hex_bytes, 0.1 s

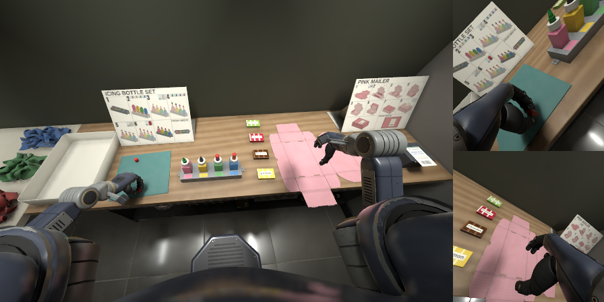R 370 493 334, 0 100 0, 18 0 98, 68, tips 15 5 124, 24 88 125, 7 88 125, -10 41 66, -22 39 59. L -399 657 252, 0 100 0, -20 0 -98, 11, tips 16 -33 125, 23 -59 126, 6 -59 126, -10 -40 64, -21 -39 58. Base. Camera 710, 0 82 57, 100 0 0

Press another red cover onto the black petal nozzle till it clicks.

8008008008008008004B28008008008008008008008008008008008008008008008877AA72480280080DFFF8008008008008008008008008008018017E9800800800800800800
